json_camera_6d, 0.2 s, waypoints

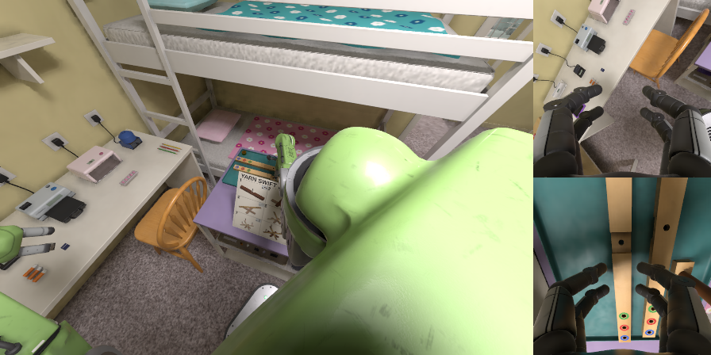R 86 -9 1031, 0 61 79, 34 -74 58, 41, tips 19 -28 146, 18 29 146, -18 28 146, -18 -28 146. L -560 146 411, -44 21 87, 90 5 44, 56, tips 18 36 146, 18 -36 146, -18 -36 146, -18 36 146. Base. Head -50 52. Camera 862, 0 -61 -79
{"right": {"position": [0.086, -0.009, 1.031], "rotation": [-0.939, -0.271, 0.211, 0.344, -0.740, 0.578], "gripper": 0.041, "thumb": [0.019, -0.028, 0.146], "index": [0.018, 0.029, 0.146], "middle": [-0.018, 0.028, 0.146], "ring": [-0.018, -0.028, 0.146]}, "left": {"position": [-0.560, 0.146, 0.411], "rotation": [-0.050, -0.975, 0.215, 0.896, 0.052, 0.441], "gripper": 0.056, "thumb": [0.018, 0.036, 0.146], "index": [0.018, -0.036, 0.146], "middle": [-0.018, -0.036, 0.146], "ring": [-0.018, 0.036, 0.146]}, "base": [0.000, 0.000, 0.000], "head": [-0.876, 0.908]}

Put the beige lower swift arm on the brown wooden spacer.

{"right": {"position": [0.086, 0.013, 1.059], "rotation": [-0.942, -0.265, 0.205, 0.335, -0.745, 0.577], "gripper": 0.042, "thumb": [0.019, -0.028, 0.147], "index": [0.018, 0.029, 0.146], "middle": [-0.018, 0.029, 0.147], "ring": [-0.018, -0.029, 0.147]}, "left": {"position": [-0.560, 0.146, 0.411], "rotation": [-0.051, -0.976, 0.212, 0.897, 0.048, 0.439], "gripper": 0.056, "thumb": [0.018, 0.036, 0.146], "index": [0.018, -0.036, 0.146], "middle": [-0.018, -0.036, 0.146], "ring": [-0.018, 0.036, 0.146]}, "base": [0.001, 0.000, 0.000], "head": [-0.876, 0.908]}
